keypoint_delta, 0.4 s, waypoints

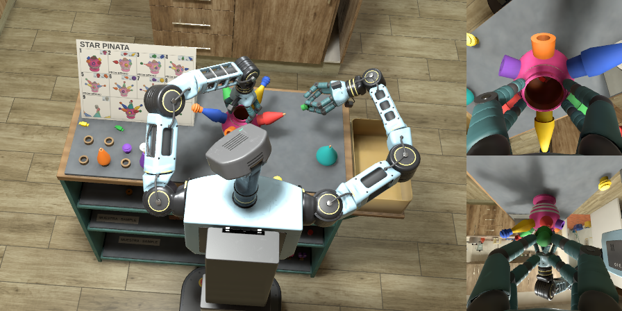R 320 1473 1128, -87 49 -3, 3 0 -100, 20, tips 19 -18 131, 19 17 131, -19 14 130, -19 -15 130. L 92 1529 1119, 0 100 0, -84 0 55, 54, tips 19 35 131, 19 -35 131, -19 -36 131, -19 35 131. Base. Camera 2566, 3 85 52, 100 -4 0

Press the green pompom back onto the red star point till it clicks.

R484506497496494494496494503t500501500i500499500m500502500r500497500 L499508500511500487491499510t500487498i500520496m500521496r500480496 B500500500
